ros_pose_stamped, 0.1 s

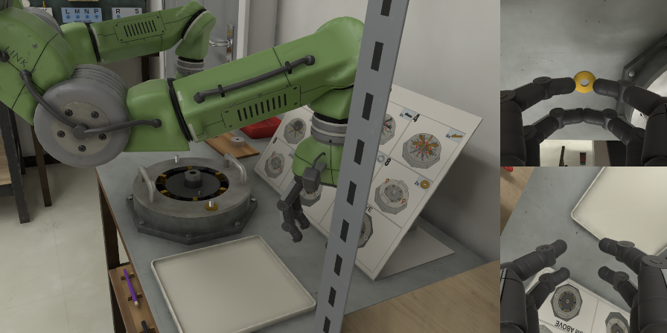R 456 -302 110, -1 0 -100, -63 78 0, 34, tips 18 -25 146, 18 25 147, -18 25 147, -18 -25 146. L 420 183 74, -9 1 -100, -3 -100 -1, 16, tips 18 16 132, 18 -16 131, -18 -5 131, -18 6 131. Base. Camera 112 -719 472, 43 79 -44, 89 -45 6
right_pose: {position: {x: 0.4556, y: -0.3021, z: 0.1102}, orientation: {x: 0.335, y: -0.942, z: -0.002, w: 0.002}}
right_gripper: {position: 0.0338}
right_thumb: {thumb_x: 0.0181, thumb_y: -0.0252, thumb_z: 0.1462}
right_index: {index_x: 0.0184, index_y: 0.0246, index_z: 0.1469}
right_middle: {middle_x: -0.0184, middle_y: 0.0249, middle_z: 0.1466}
right_ring: {ring_x: -0.0184, ring_y: -0.0250, ring_z: 0.1464}
left_pose: {position: {x: 0.4199, y: 0.1825, z: 0.0738}, orientation: {x: -0.999, y: 0.014, z: 0.047, w: 0.004}}
left_gripper: {position: 0.0158}
left_thumb: {thumb_x: 0.0177, thumb_y: 0.0161, thumb_z: 0.1315}
left_index: {index_x: 0.0184, index_y: -0.0157, index_z: 0.1307}
left_middle: {middle_x: -0.0184, middle_y: -0.0054, middle_z: 0.1306}
left_ring: {ring_x: -0.0184, ring_y: 0.0059, ring_z: 0.1306}
base: {forward: 0.0000, left: 0.0000, turn_left: 0.000}

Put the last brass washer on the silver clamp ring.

right_pose: {position: {x: 0.4555, y: -0.3018, z: 0.1104}, orientation: {x: 0.335, y: -0.942, z: -0.002, w: 0.002}}
right_gripper: {position: 0.0335}
right_thumb: {thumb_x: 0.0181, thumb_y: -0.0253, thumb_z: 0.1462}
right_index: {index_x: 0.0184, index_y: 0.0247, index_z: 0.1468}
right_middle: {middle_x: -0.0184, middle_y: 0.0250, middle_z: 0.1466}
right_ring: {ring_x: -0.0184, ring_y: -0.0251, ring_z: 0.1463}
left_pose: {position: {x: 0.3847, y: 0.1453, z: 0.0863}, orientation: {x: -0.995, y: 0.084, z: 0.052, w: 0.008}}
left_gripper: {position: 0.0008}
left_thumb: {thumb_x: 0.0179, thumb_y: 0.0073, thumb_z: 0.1265}
left_index: {index_x: 0.0184, index_y: -0.0036, index_z: 0.1244}
left_middle: {middle_x: -0.0184, middle_y: 0.0057, middle_z: 0.1235}
left_ring: {ring_x: -0.0184, ring_y: -0.0060, ring_z: 0.1235}
base: {forward: -0.0002, left: 0.0001, turn_left: 0.000}
